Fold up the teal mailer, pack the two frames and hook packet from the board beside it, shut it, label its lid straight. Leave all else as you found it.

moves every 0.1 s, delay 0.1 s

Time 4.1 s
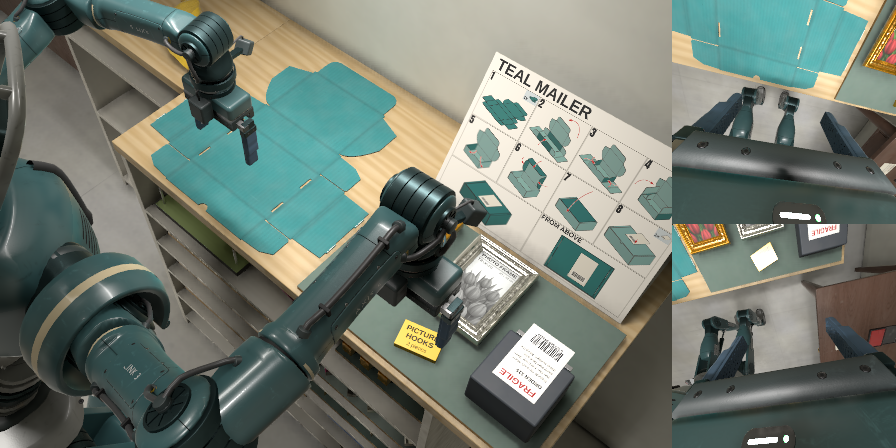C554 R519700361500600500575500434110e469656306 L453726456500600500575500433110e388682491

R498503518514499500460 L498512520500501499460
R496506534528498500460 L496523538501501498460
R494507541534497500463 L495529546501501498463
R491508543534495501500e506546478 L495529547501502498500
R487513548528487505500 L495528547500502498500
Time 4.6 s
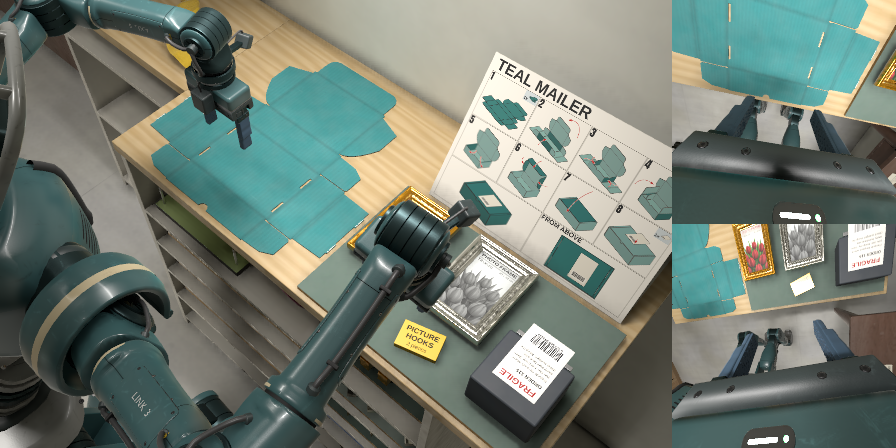C554 R517703375499592539577526441074e472669298 L451736472502600501573499432074e382688497

R483518552521479508500 L494528547500502498500
R483521548515477509500 L495525541501501498500
R486519539512480507500 L496520533501501498500
R487519534510482506500e535567535 L496518531501501498500
R489525541502491503500e531567546 L496522537501501498500
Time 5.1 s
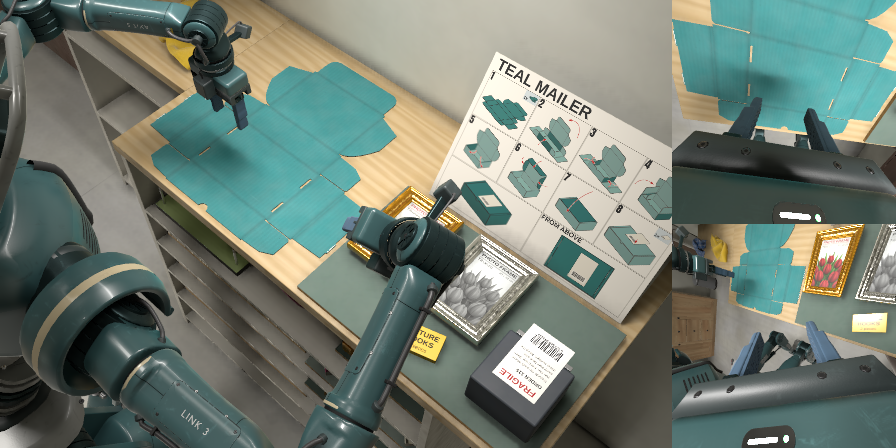C554 R509712398469573561585551483060e487695303 L448749493506600501571497430060e372696503

R490531552493500499500e528551556 L496527543501501498500
R492534556487506495500 L495529547501502498500
R494535555485508493500 L494529547501502497500
R497536553485510493500 L494528546
R498536552485510493500 L495526542501501498500
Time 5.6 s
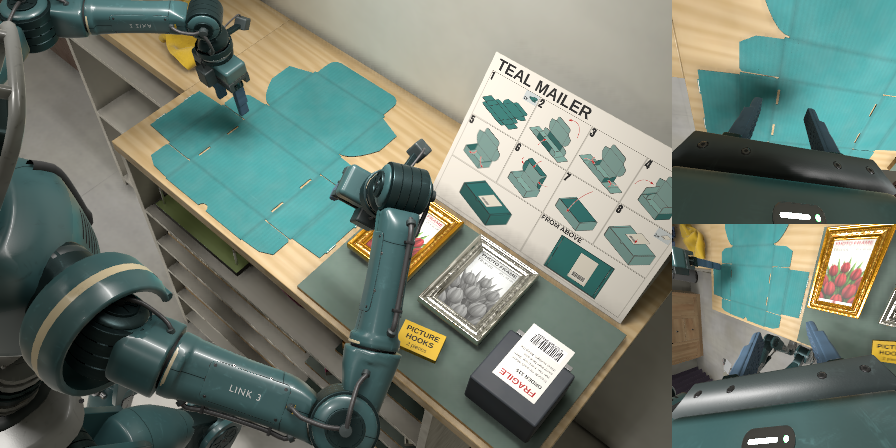C554 R504729426475583549586543473060e501719332 L445763517510599502569495428060e366703505

R498537552485510493500 L498517528
R497538552485510493500 L499507513
R498538549486509494500 L500501503
R499539546487509494500
R500539541489507495500
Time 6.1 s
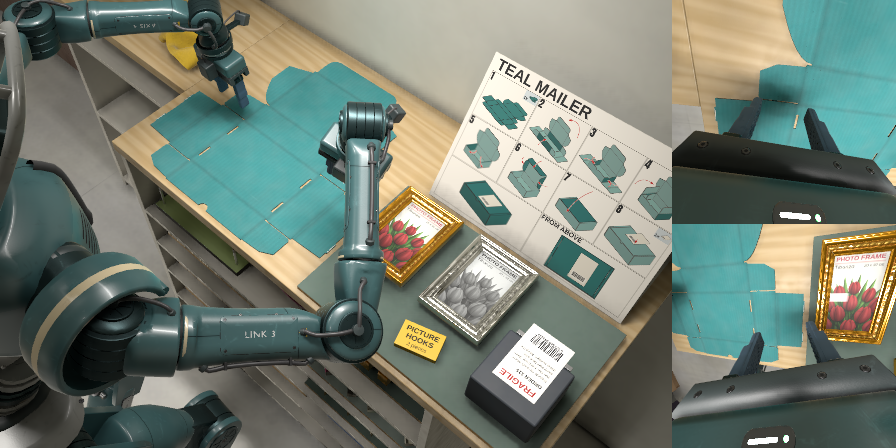C554 R503748453492596528583522449060e502724366 L444769527512599503568494427060e366707505

R501540537491506496500
R502540533493505496500
R502537529494505497500
R501525519496503498500
R501513508498502499500
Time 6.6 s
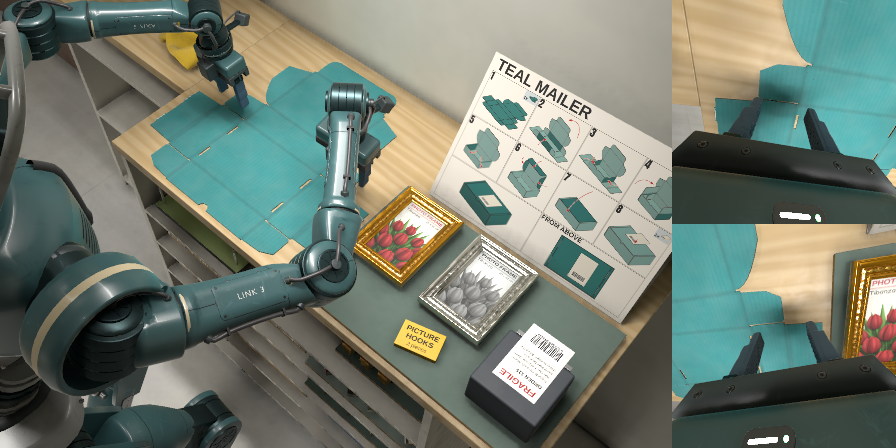C554 R503767472501599513579507439060e493725390 L444769527512599503569494427060e366707505

R501505501
hold
hold
R501501500
hold
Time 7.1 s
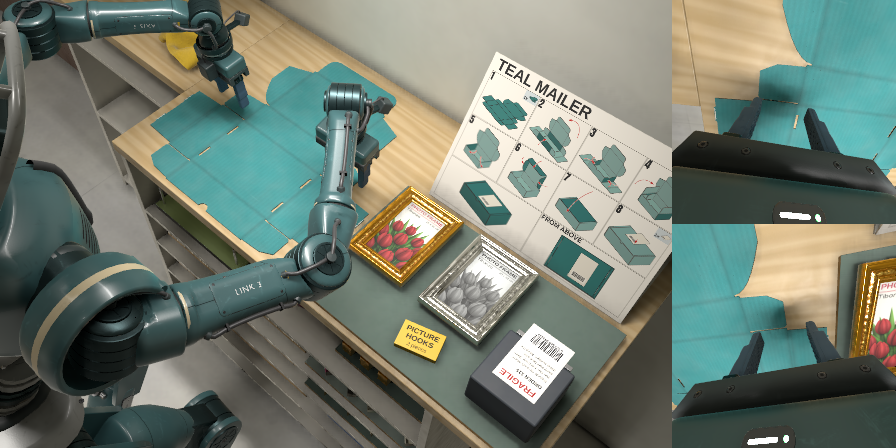C554 R503769473502599512578506438060e491725393 L444769527512599503569494427060e366707505

hold
R494516508496497504500 L497513508496503503500
R490530515492495507500 L495525516493506505500
R491529513494496505500 L495524514494505505500
R496517505 L497514506497503503500
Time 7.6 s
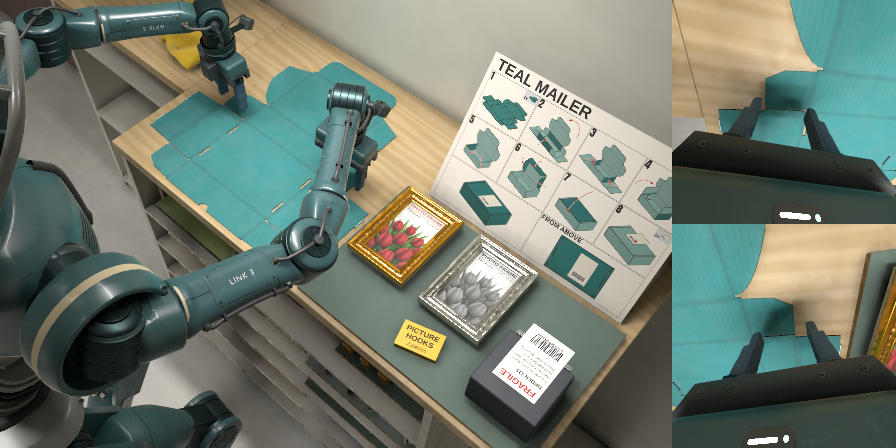C554 R501778477495600505581507441060e486725400 L443776532507600496565493424060e370710503

R499510500500500500500 L499508501
R500506500 L501509500
L501508501
L501505500
L501505500
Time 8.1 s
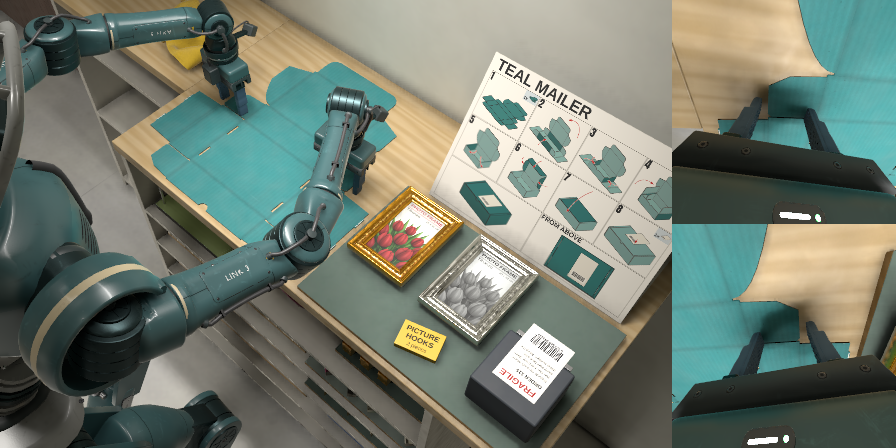C554 R500781478495600504581506442060e484726403 L442780532505600495564493423060e374713501

hold
hold
R494503506 L504504498
R490502510501499500500 L506503496
R490497510507499496500 L506503495
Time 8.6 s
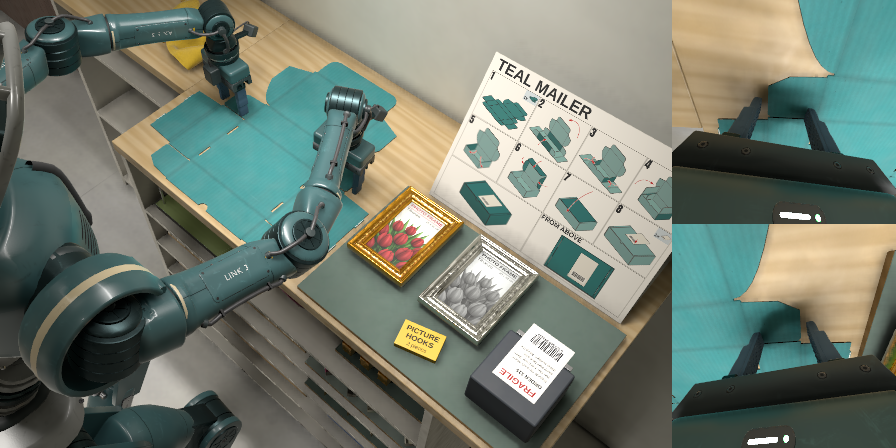C554 R499781478496600504581506442061e483726403 L443780532504600496564494424061e375713501

R495491506513500492500e518510473 L505503496499500498500
R496486504517500493500
R493484506517500496494
R490479509514502504500
R486474514511504512484
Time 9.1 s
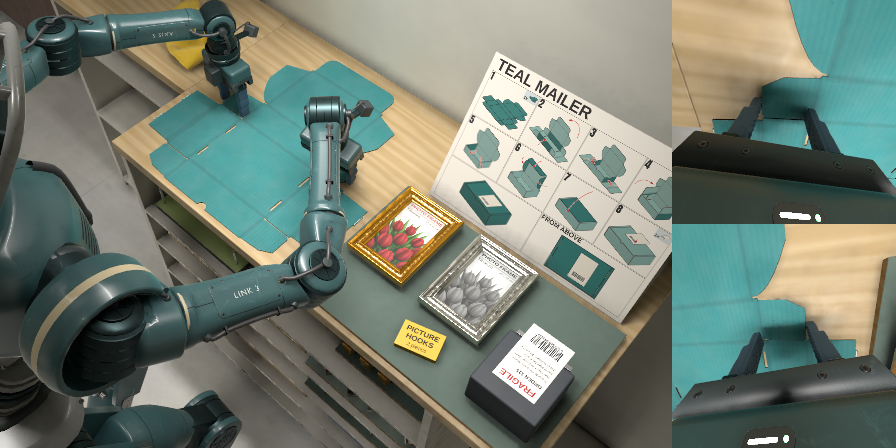C554 R497775480506596527581511442057e490730393 L443780532504600496565495424061e375713501

R477476522507503515500
R469484529504501515482
R474498527499501509500
R477514523495501502490
R482534517493501497500
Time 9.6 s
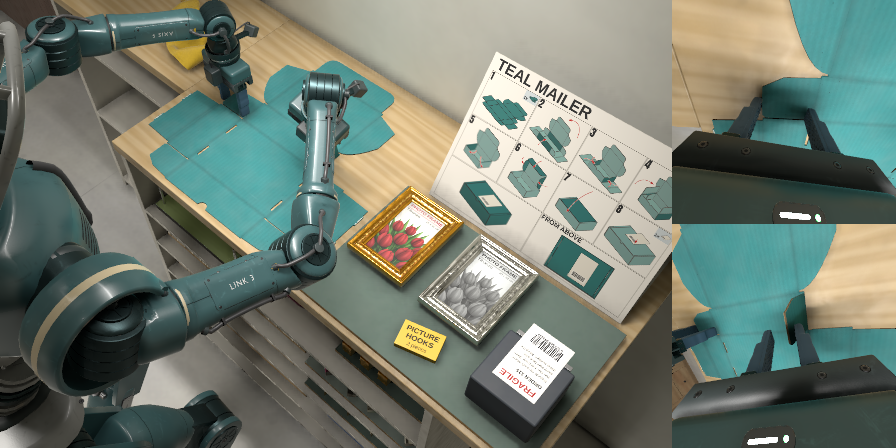C554 R485767492489594532574529439027e486728399 L443780532504600496565495424061e375713501

R489542511494502494500 L504502496
R496531505496501496500 L506502494
R501515500 L507502493499501498500
L508497493503501493500
L508491493508501487500
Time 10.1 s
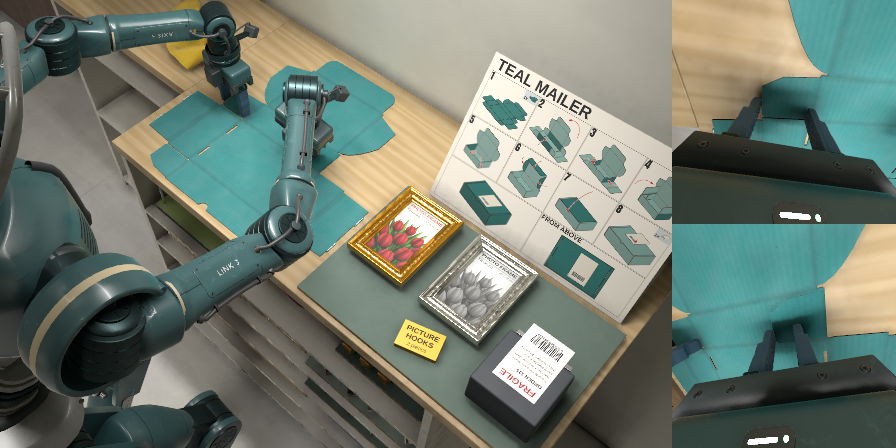C554 R481778496495597525575520436027e477729408 L443780531505600498565495424062e375713501

L508485493508500483500
L510482490504500482494
L514478487496498485500
L519474484488497488483
L526477477484498492500
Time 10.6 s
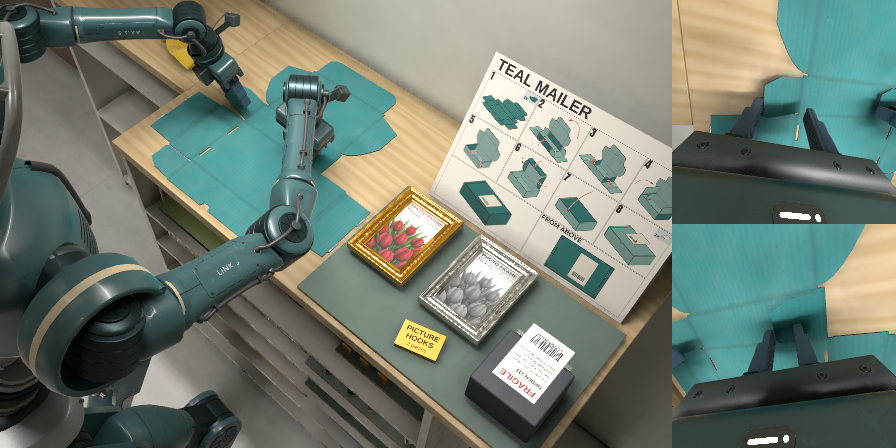C554 R481778496496597525575519436027e477729408 L446770530530595507565485426054e359710506

L531486471484499495481
L529498476491498501500
L525514479498499505490
L520533483502499507500
R499507500501500501515 L511539491504499506516
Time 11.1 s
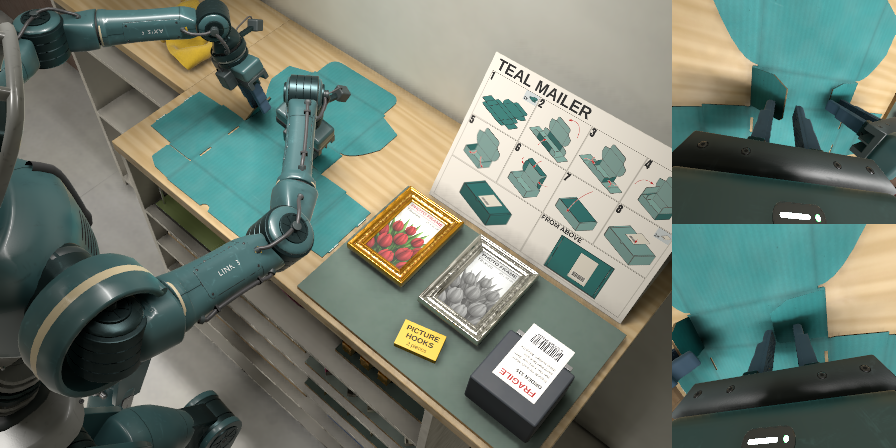C554 R482778496496597525575520436027e477729408 L460769517531595493567473431026e370711503

R503491497 L501513500504499504500
R509476491500500501530 L492480509502499502530
R519471483499501499500e519488486 L482472517502499501500
R522482475498501498500 L474483519502500502500
R512494466496499498500 L465494510502501504500e473489511
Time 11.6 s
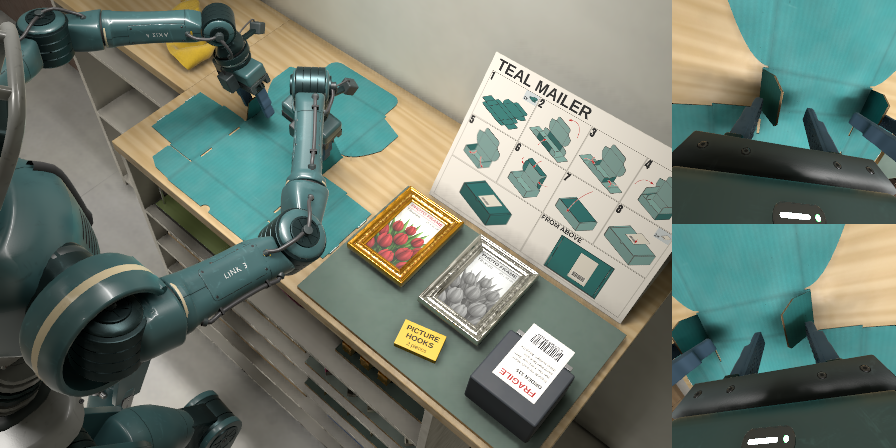C554 R486770491497597524574518436060e482726405 L457769520525597498570481431060e372710503

R496499458495497499500 L458499494501503505500
R486501454495497500500 L455502483500503505500
R483503454495497501500 L455503480499503505500
R481505455495497501500 L457505479499503505500
R480507456495497501500 L457506478499503505500
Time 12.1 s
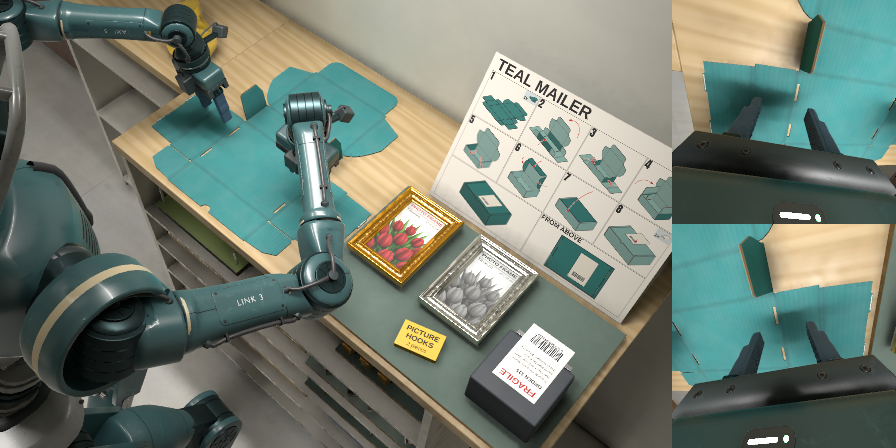C554 R483770468497599516578512438060e492731388 L434769515517599498568487428060e353706508

R478510457494497501500e507508472 L458509475498503505500
R477513459494497501500 L462512474498503505500
R476515463495497501500 L465515473499503505500
R477515469496497501500 L470515475499503505500
R484511480497498501500 L481510484
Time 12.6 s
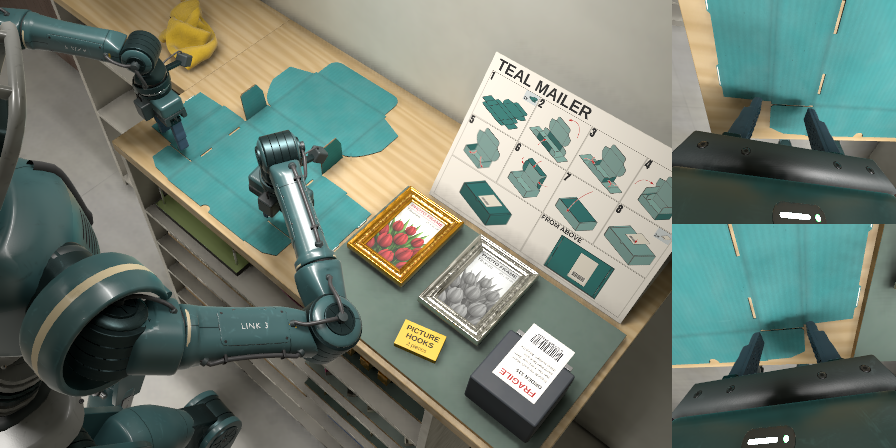C554 R471776447495600507581508441060e495737374 L414775501508600496565492424060e337707508

R493505490 L492505493
L498502498
R500501500499500500500
hold
hold
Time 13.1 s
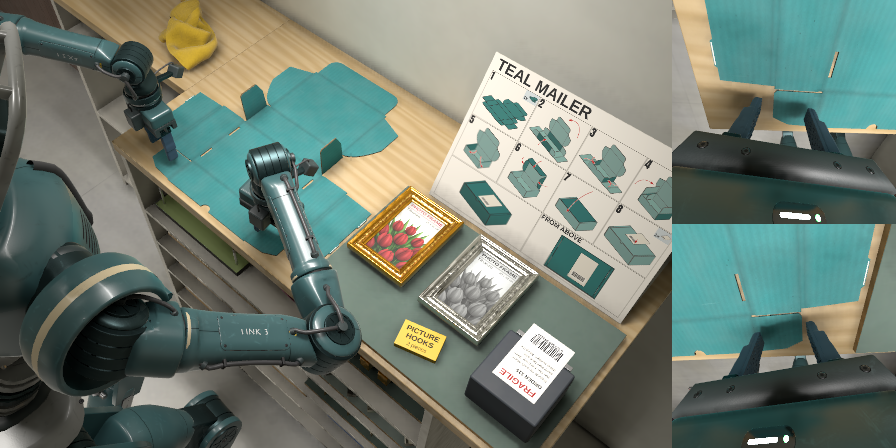C554 R468778443495600505581507442060e495739370 L410777498506600495564492424060e334708508

R501507499 L502508497500500501500
R501513499 L503515493500499501500
R496511503500499500500 L505511492
R491502508502499499500 L506503494
R490497508507499496500 L505501496
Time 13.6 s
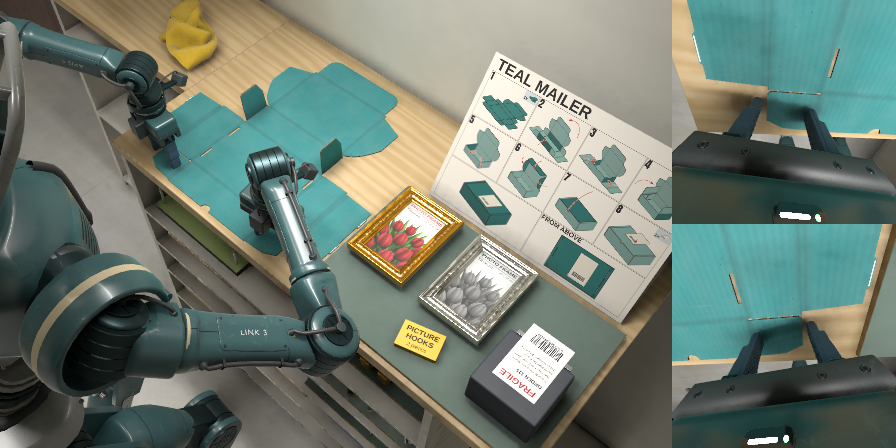C554 R468781443496600504582506443061e494740370 L412780495505600495565493424061e336709508

R494491505513500493500 L503501498
R495486505517500493500
R492483507517500496493
R489478510515502504500
R484474515512503512485
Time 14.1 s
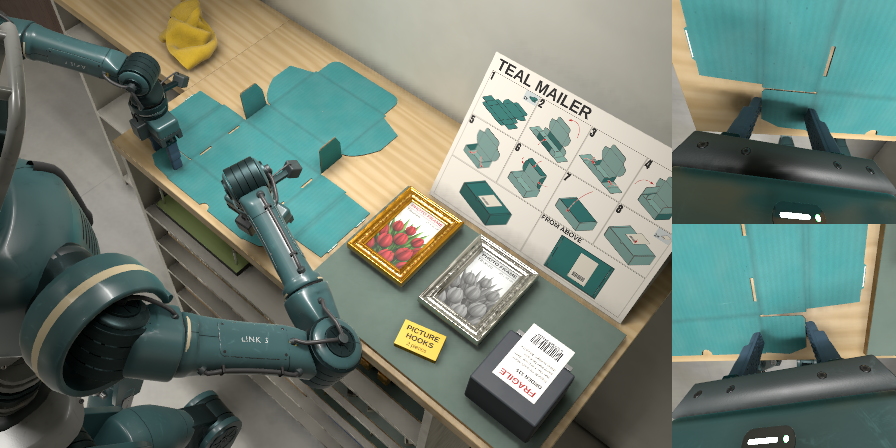C554 R466774445507596526581510443057e495740366 L412781496504600496566495425062e337710508

R477476522508502516500
R469484528504501516482
R474498527498502509500e490503532
R476514523495501502489e487503533
R482533517494501497500e485508525
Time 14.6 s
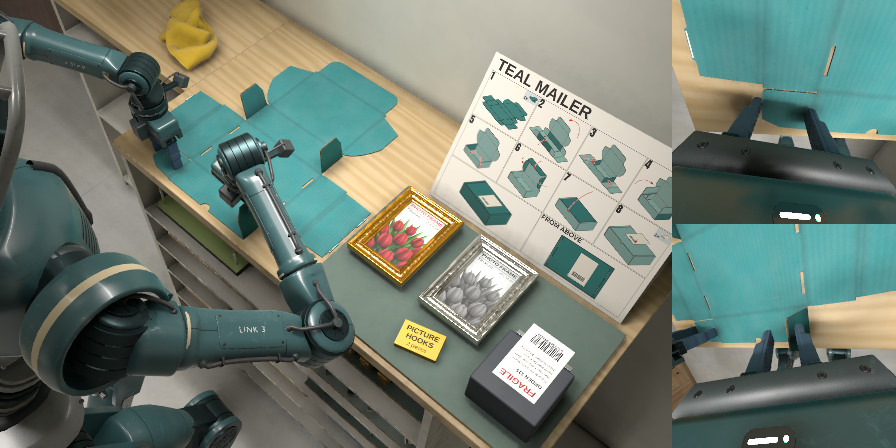C554 R454767456489594532574529440027e492741374 L412780495504600496565494425061e338710508

R489543511494501495500 L502501499
R495531504496501496500 L504501497
R499512501 L506500495500500498500
L506495495504501493500
L506489494508501487500
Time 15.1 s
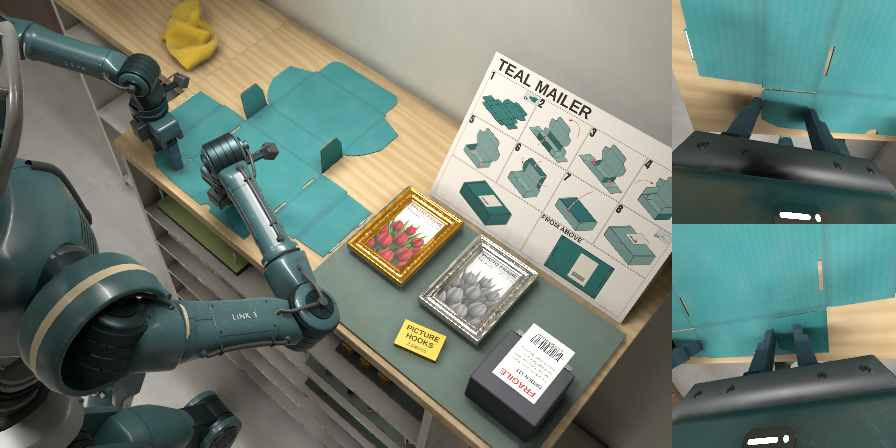C554 R450778460496597525575520437026e487744382 L412780495505600498566495425062e338710508

L508484493508501484500
L510482491505500483493
L513478489496498485500
L518475484488498488487
L525477478484498491500e505495501
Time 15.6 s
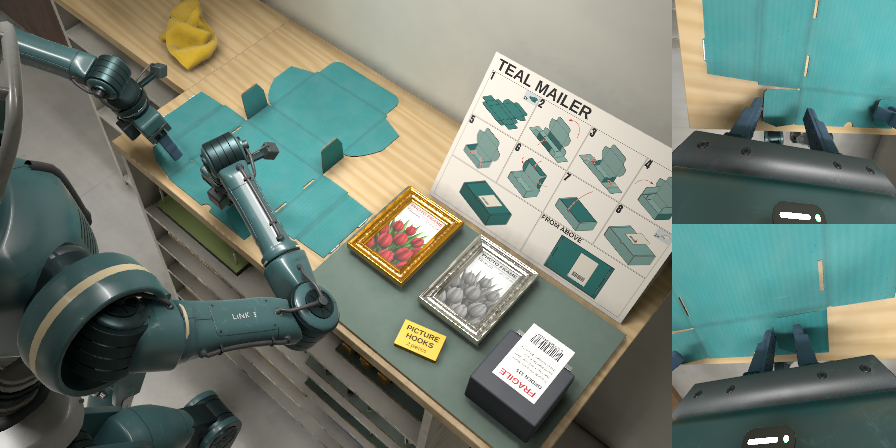C554 R450778460496597525575519437026e487744383 L415770493529596507567486427054e328708507

L529485475485499495483e517496504
L528498477491499500500
L525514479497499505489
L519532484502499507500
R499507500501500501516 L512539491504498507516
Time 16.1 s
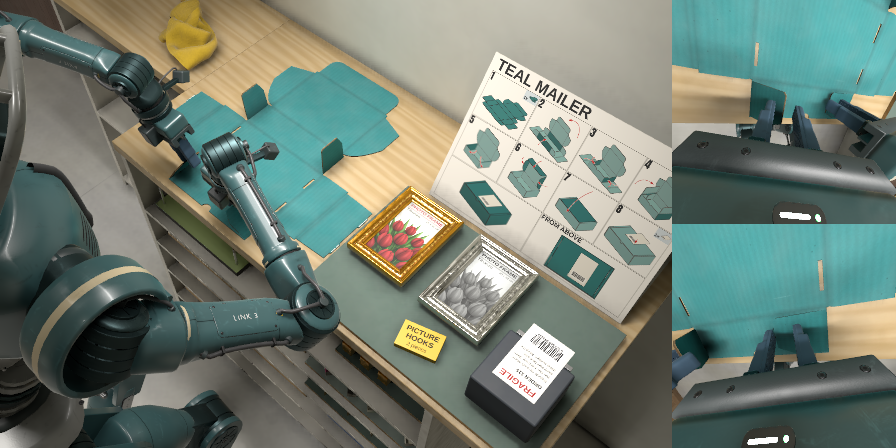C554 R450778460496597525575519437026e487744383 L429769481530595493568474432025e340708508

R503492497 L501513500503499504500
R509475491500500501531 L492479509502500501533
R518471483500500500500 L482471517502500501500
R523482478498503499536e514487481 L479484522502499503540
R518494482495517502500 L498499523501499507540
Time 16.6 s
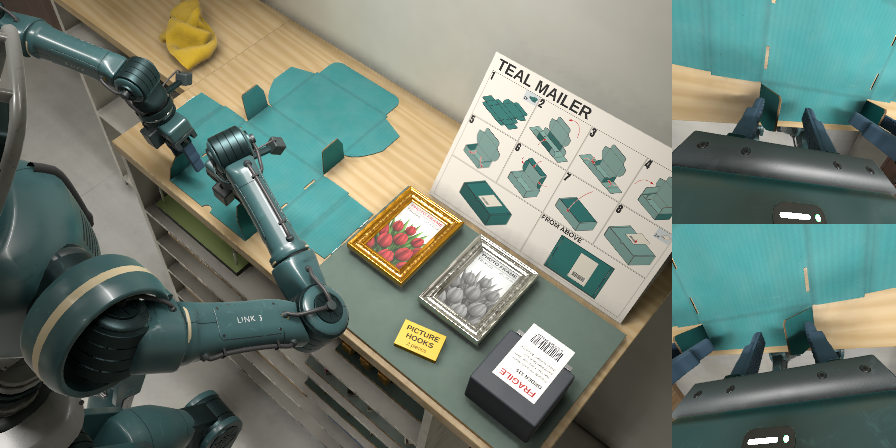C554 R455770455496597524575519436062e490742381 L425769484524597499571482432058e343707508

R509501489494533507500 L521507522500499511540
R504505493494540509500e499502499 L532511521500500512532
R503504494494541509500e502496499 L532511521500500510500
R502502495495542507500e504493500 L530511521501500509500
R501502497496543506500e505492501 L528510519501499508500
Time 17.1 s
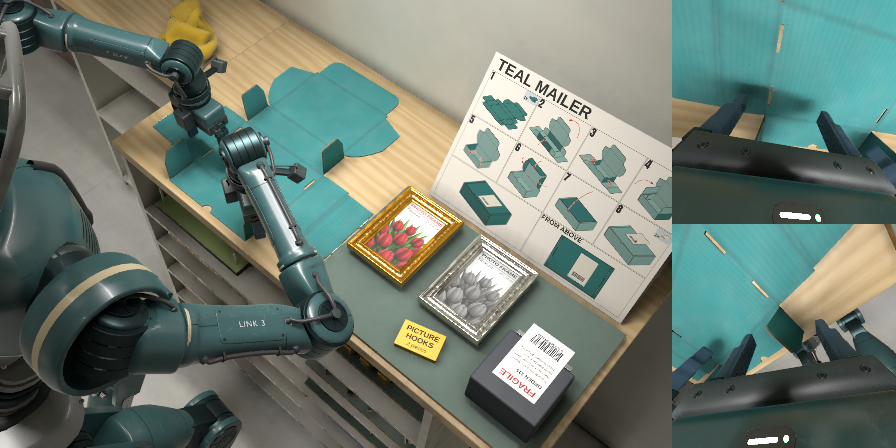C554 R459770450496599516520516403084e492740377 L437772496506600499573495432103e358706507

R501501498496542505500e504493502 L519507512501499505500
R501501498496542504500 L508503506501500502500
R500501498496541504500 L502501502
R500501498497538504500
R500501498498524503500
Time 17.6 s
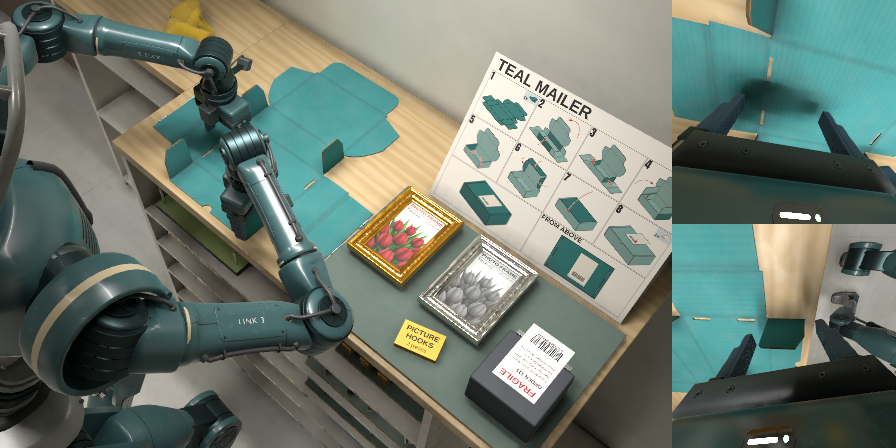C554 R460771448497599510446507416084e492739378 L443775501499600500574500433104e370708504

R500501499499510501500
R500500500500503500500
hold
R500500500
hold
R500502501 L500502500
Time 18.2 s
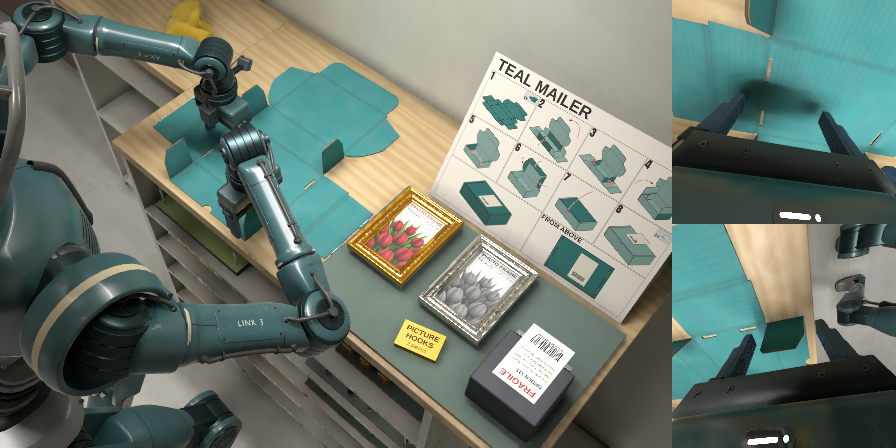C554 R460771448497599510433505426084e490741378 L443775501500600500574500433104e370708504

R503511503 L501510500
R505519506499499500500 L503519499500499500500
R506512506 L503522499
R505498506 L501517500
R505489507 L499514500
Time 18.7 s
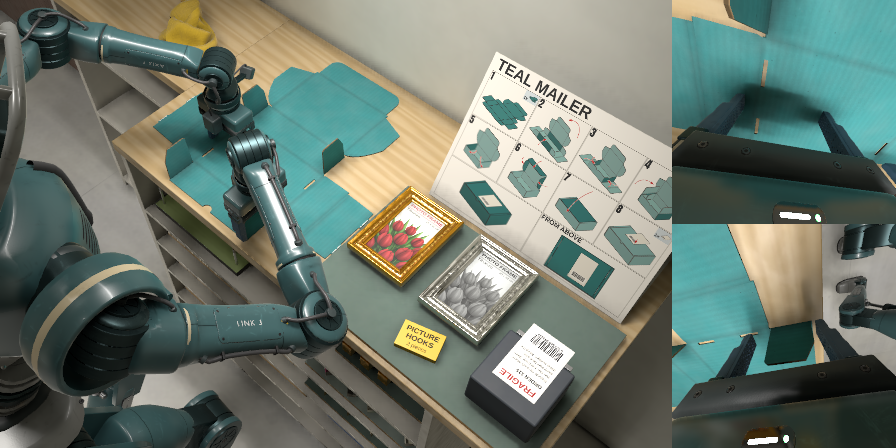C554 R461775450497600509433505425084e490743378 L444780500500600500575500433104e371710503

R507487508e504490507 L499514500500500500500
R508485509
R511484511
R514485515 L499514500
R517486519
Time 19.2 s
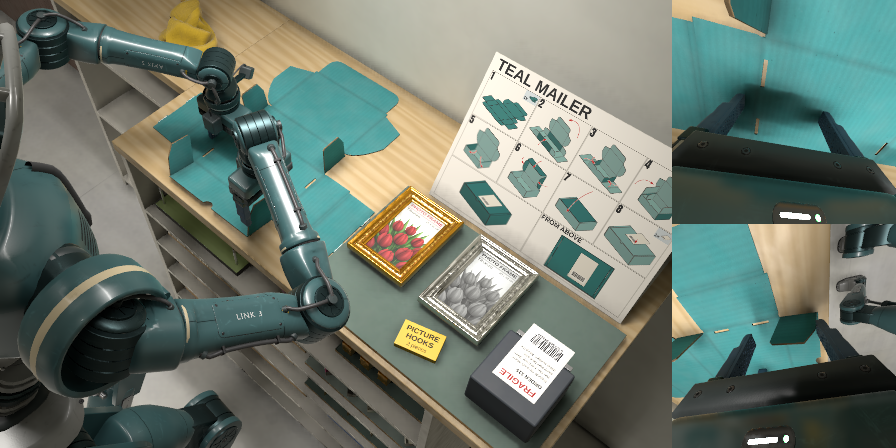C554 R465767454497600509434504425085e491738382 L445780501500600501575500434104e371711503

R519490521
R521495522
R522503523
R522509523
R521516521
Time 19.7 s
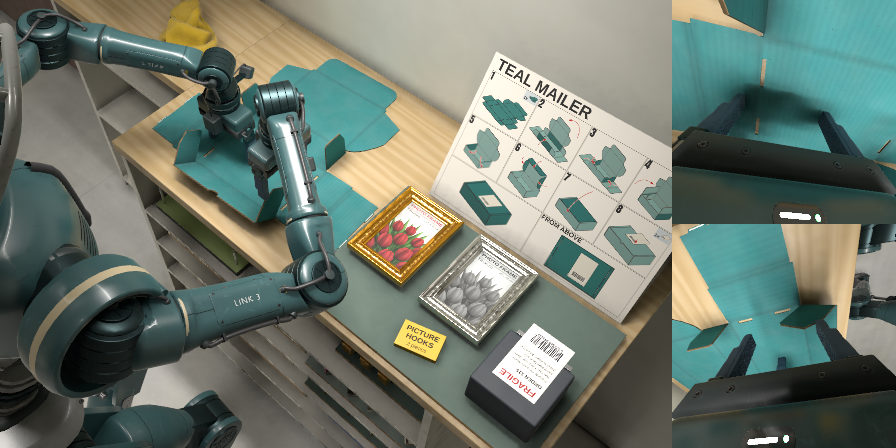C554 R473761464495600508434503425085e490732390 L445780501501600501575500434104e372711503

R518521517
R511522510
R504519503
R497511494
R492502489
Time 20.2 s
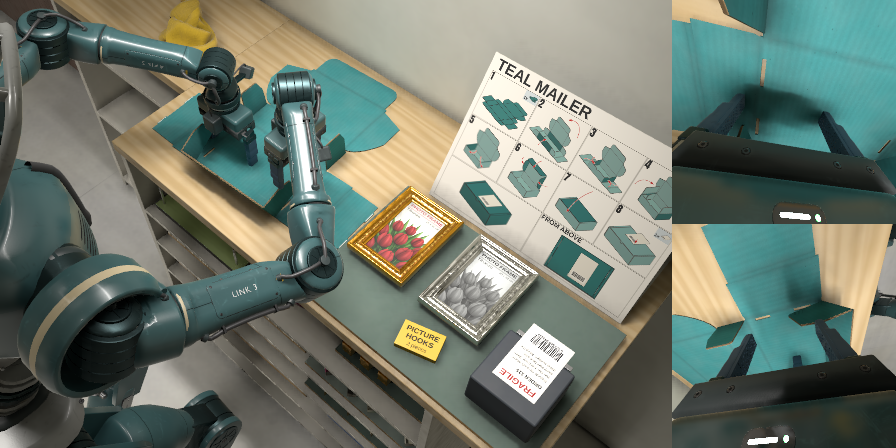C554 R478762470495600508433503425083e489729394 L445780501501600501575500434104e372711503

R492496490502500498500
R496492495502500498526e505497494
R504490504
R512494513502500499500
R521501524502500498500
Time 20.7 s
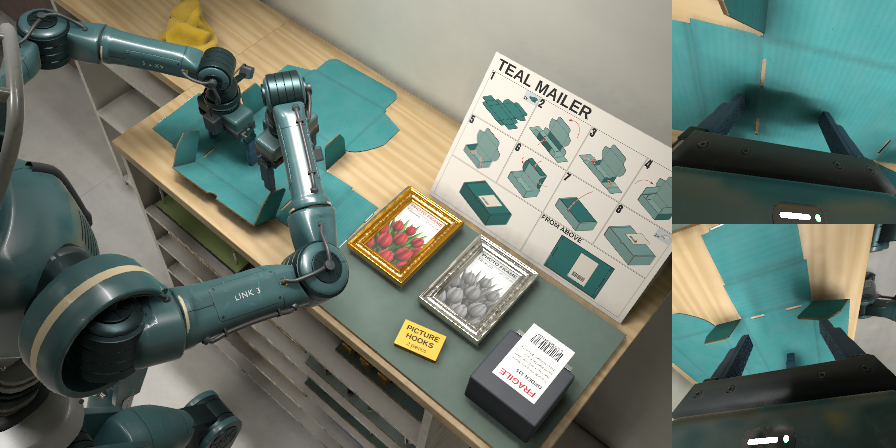C554 R477758467497600510434505425098e490729392 L445780501501600501575500434104e372711503

R528507532503500497500
R531509535504500497500
R530510532504500497500
R522511524
R513515515
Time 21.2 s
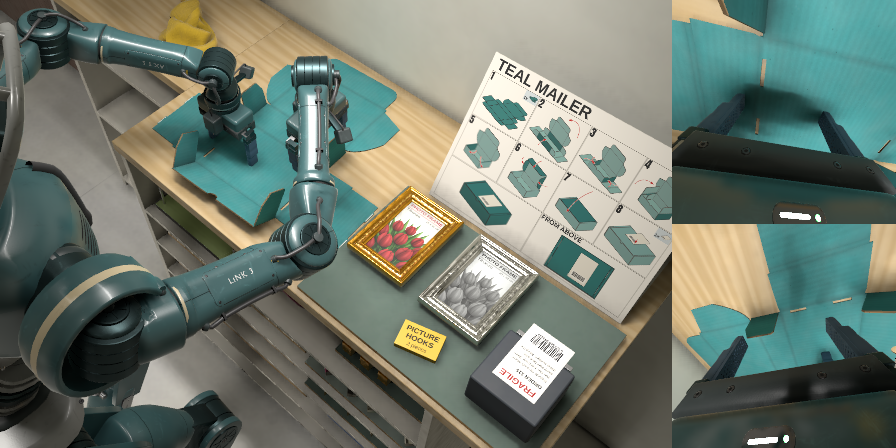C554 R491761483502599515434512426110e486724401 L445780501500600501575500434104e372710503

R507521508
R504527504
R501521502499500500500
R501512501
R501504501500500500500
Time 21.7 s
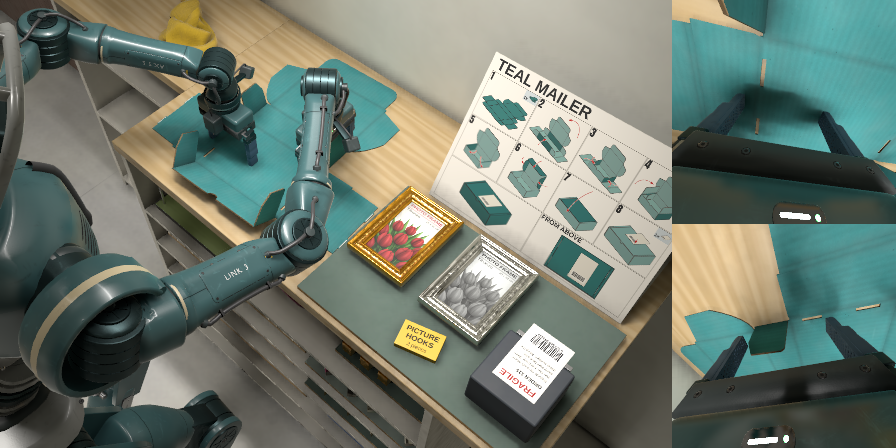C554 R493771486502599515434512426110e483726404 L445780501500600501575500434104e372710503

hold
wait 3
R501502502
hold
hold
hold
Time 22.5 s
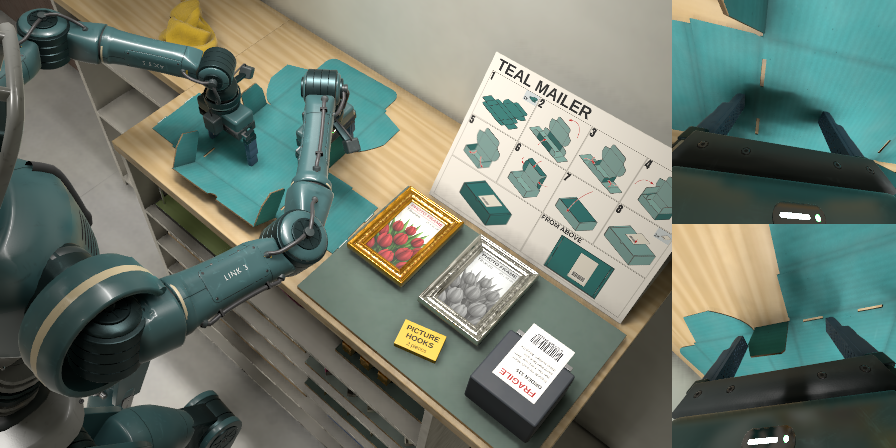C554 R493772486502599515434512426110e483726404 L445780501501600501575500434104e372710503

R502514505498497502500
R504523508497495503500
R501515504
R497499498499499501500
R495490494498500501500
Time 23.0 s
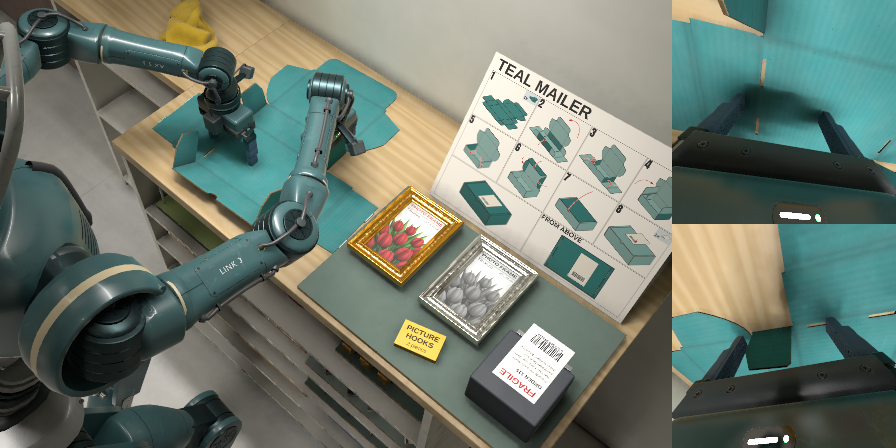C554 R493777487499599512437509423110e479725408 L445780501500600501575500434104e372710503

R495486494497500502500e506492499
R494483493496500504500
R492482491494500505500
R488482487492500506500
R485484484491500508500
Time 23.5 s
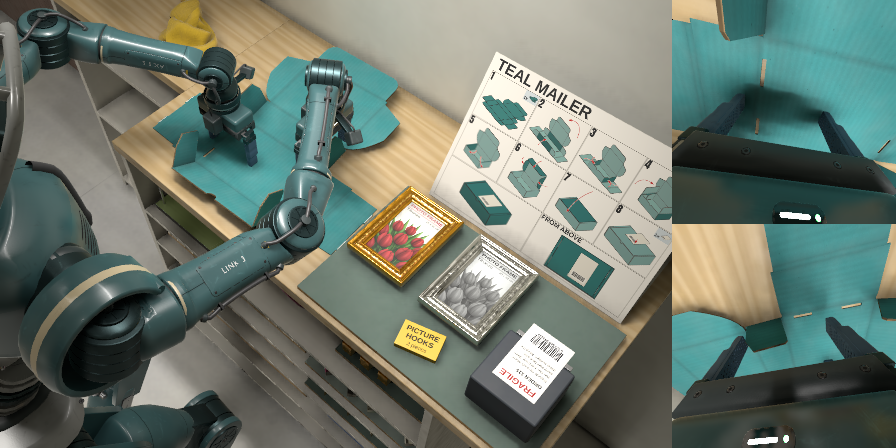C554 R490768483494600506437500423110e482722407 L445780501500600501575500433104e372710503

R484487481490500509500
R482491479489500509500
R482497478490500508500e505501495
R482503478491500507500e508502491
R483508477492500506500e509505489
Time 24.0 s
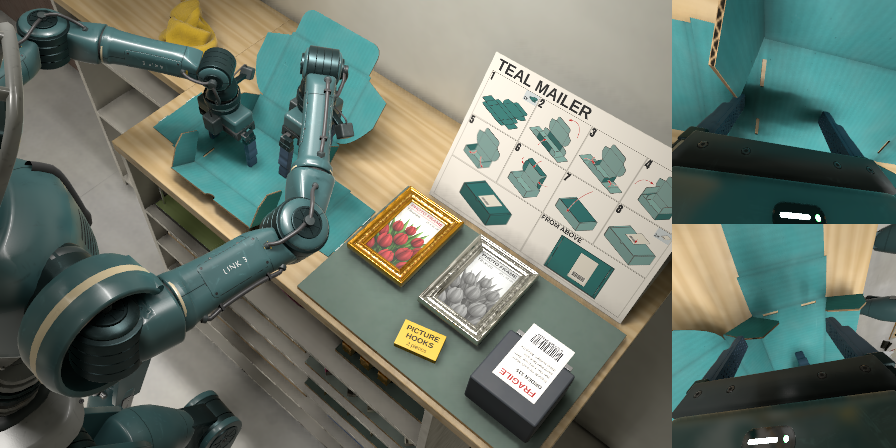C554 R482760474482598492438483424110e483720406 L445780500500600501574500433104e372710503

R484513478493500506500e510505487
R485515480494500505500e509505487
R487516482e509505486
R493516489500501499500e510502486
R499515497504501496495e510498487
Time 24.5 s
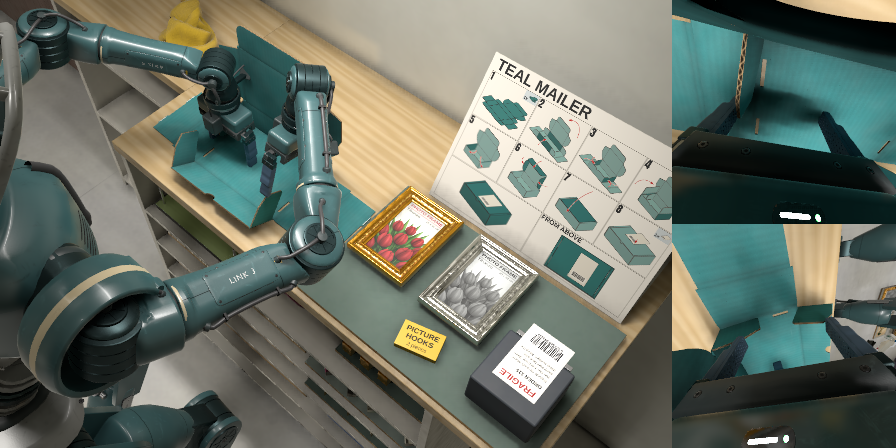C554 R474763464478597488439476424110e489721398 L445780500501600501574500433104e372710503

R502513500500500499500
R505512504495500503477
R507512508494501504500
R507512508495501504500
hold
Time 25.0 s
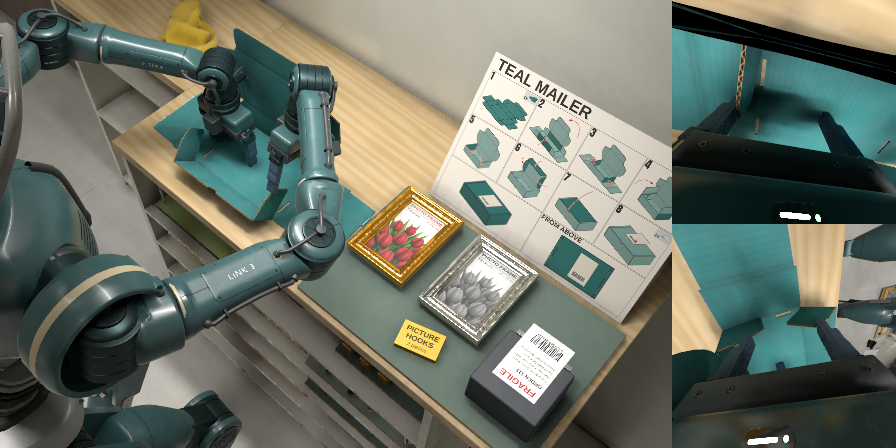C554 R475763465477596486439474425085e490719398 L445780500501600501574500433104e372711503

R504511503498500501500
hold
hold
R505513505497500501487
R507514508496501502472
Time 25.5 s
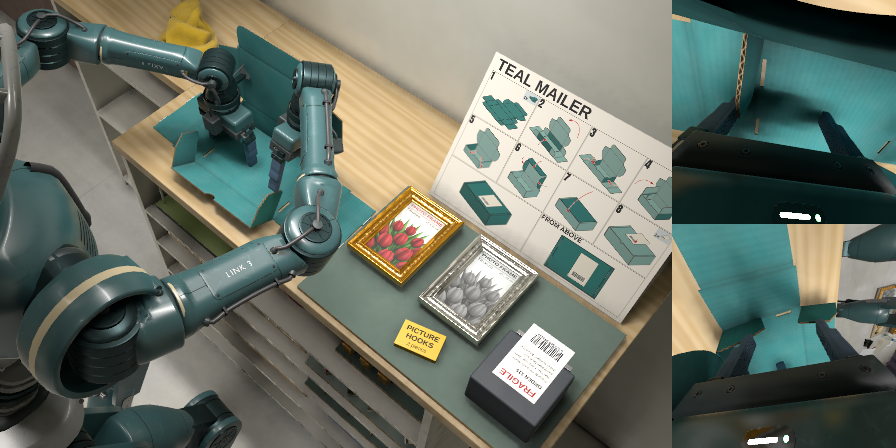C554 R476763466476596484440473425082e489718400 L445780500501600501574500433103e372711503

R507515507
R506516505498500502479
R505518505501500500500
R504519504503500497483
R503520503505500495500
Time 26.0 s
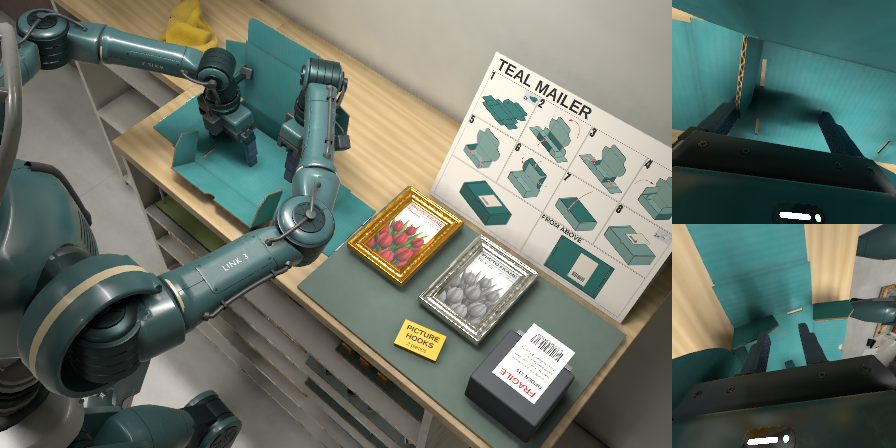C554 R479765470477596487439475425036e486717404 L445780500501600501574500433103e372711503

R502520501505500495500
R502520500506500495500
R502521501506500495492 L498510501499499501486
R503521501503500497500 L498491502499498501500
L497470504499497501500
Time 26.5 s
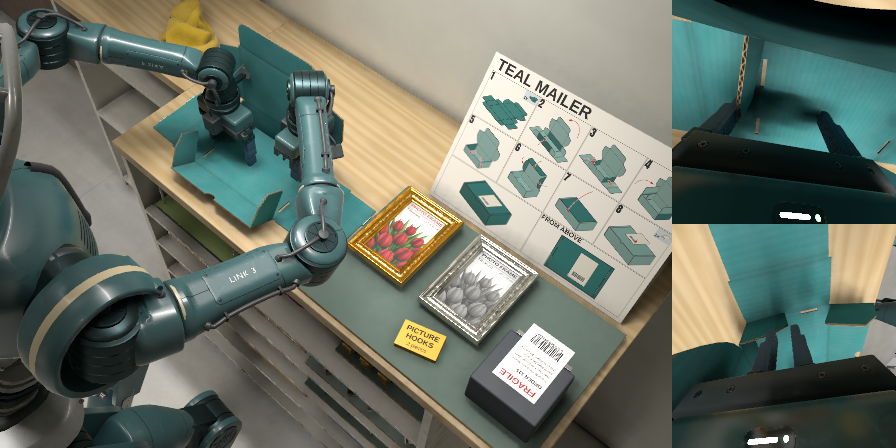C554 R480767472489599502437495423020e491720397 L444780500500600501574500433093e372710503

L499454506500497500500
L498458507500497500460
L494472509499498500460
L488486513499499500460
L477496521500500501460
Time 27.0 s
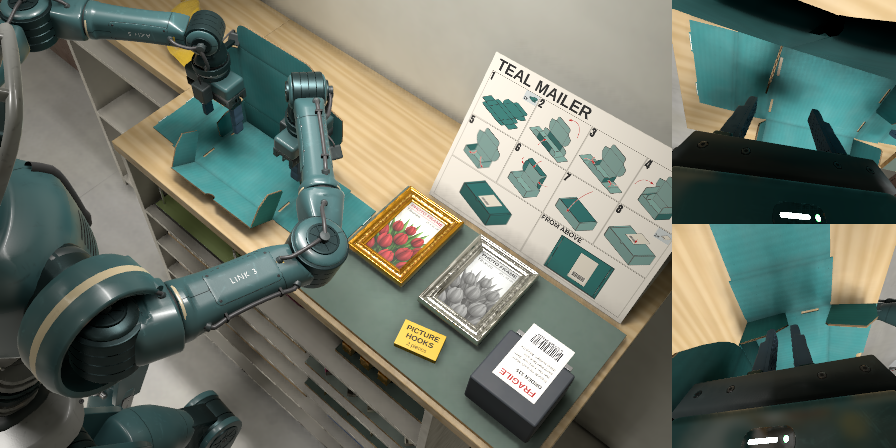C554 R480767472490599502437496423019e491720396 L440761504501600500577500437063e366701505

L467502530500500501460
L462507534500500500460
L460511535499501500460
L462517532499504500464
L463523531499506499500
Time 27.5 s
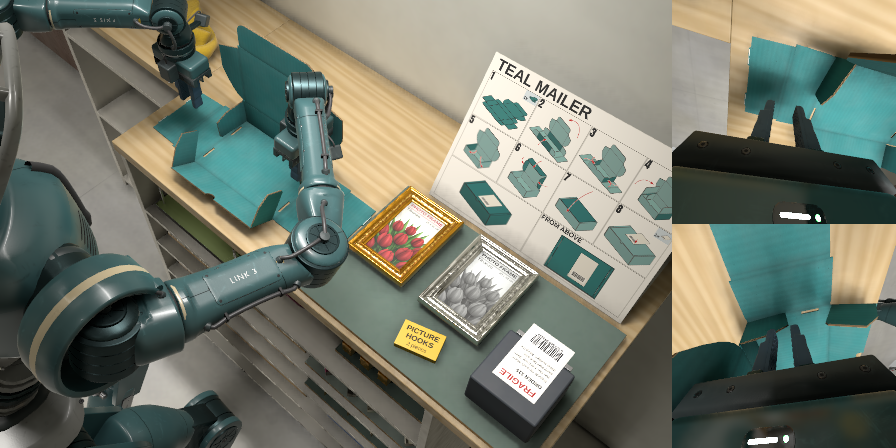C554 R480767472490599502437496422020e491720396 L422763519501600500577499436022e351702508

L465527529499508499500e471506500
Re498505501 L470525525499507499500
L481517517499504500500
L492509507499502500500
L499504502
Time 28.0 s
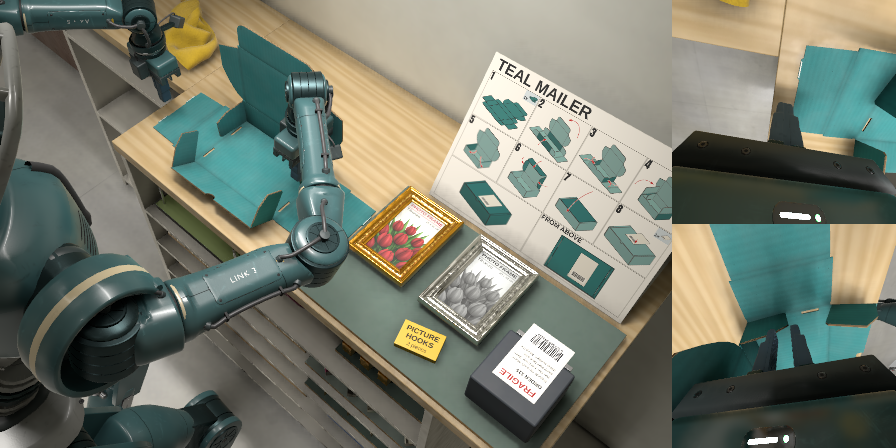C554 R480767472490599502437496423019e491719396 L407773530503600498569497428000e336705508

hold
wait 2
L502502501
L503503502
hold
hold
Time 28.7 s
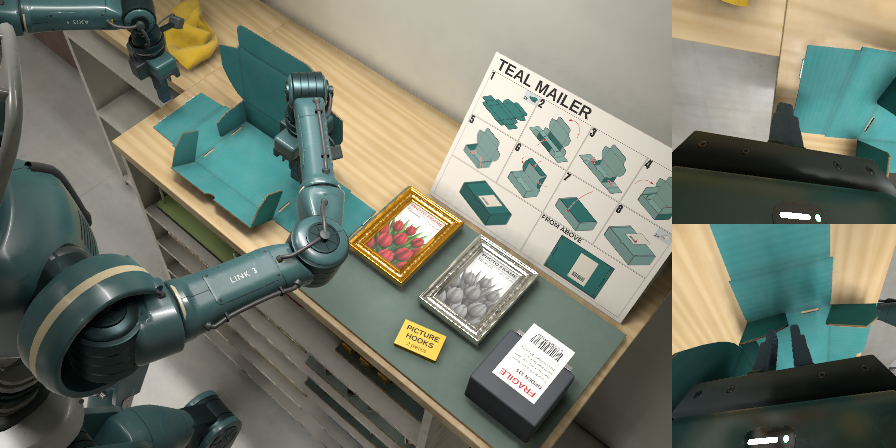C554 R480767472490599502437496422019e491719396 L407774531503600498569497428000e336706508

hold
R498517497495501503504 L502497481502498498500
R496515495493503505515 L503491460503497495500
R495513494493502505500 L503488451504497494500
R496512495494501505515 L504490451503497494500
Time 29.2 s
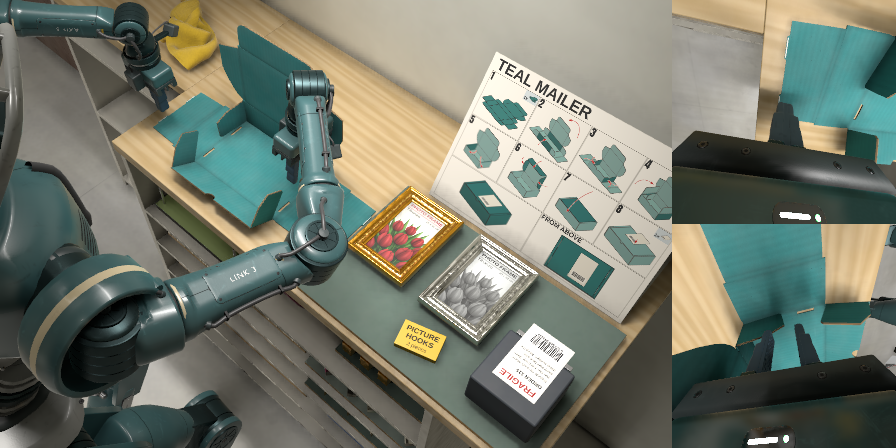C554 R479766470487599499436490424034e491719397 L407771519508600502571496430000e332705507

R496510494494501505500 L504492450502497496500
R496509495494501505515 L504494449501498498500
R496509494494500505500 L506496449500500499500
R496508495494500505515 L506498452
R496507494494500505500 L506499465499500500500
